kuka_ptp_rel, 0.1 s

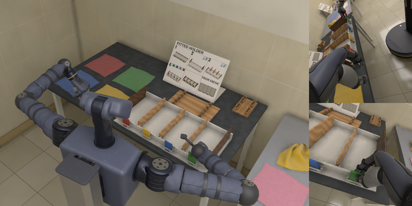R joints 79 77 -102 132 -146 50 -83, 459 -246 84, 8 34 -94, 97 -24 0, 1, tips 14 37 124, 24 52 125, 6 54 125, -10 43 56, -22 42 51. L joints 73 78 -68 80 123 -94 -86, 449 450 183, 0 0 -100, 2 100 0, 26, tips 15 -27 124, 23 -68 125, 6 -67 125, -10 -40 66, -21 -39 59. Torso joints 680. Base. Camera -564 -505 1336, 68 33 -66, 45 -89 2

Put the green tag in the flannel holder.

R: PTP_REL {A1 -0.16, A2 -0.11, A3 -0.04, A4 -0.11, A5 -0.23, A6 -0.07, A7 0.15}
R: GRIP(0.0)
